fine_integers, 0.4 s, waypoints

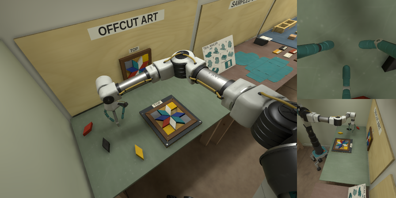R 621 -391 75, -1 0 -100, 49 87 0, 52, tips 0 -33 199, 28 16 199, -28 16 199. Base. Camera 302 43 788, 18 -66 -73, -98 -21 -5
62143,-39058,7509,-7992,-30312,20,5210,0,-3251,19948,2798,1618,19946,-2825,1610,19936,0,0,0

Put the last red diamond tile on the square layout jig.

64185,-37966,7555,-8198,-30344,35,5239,0,-3211,19953,2785,1602,19942,-2847,1612,19935,15,0,3
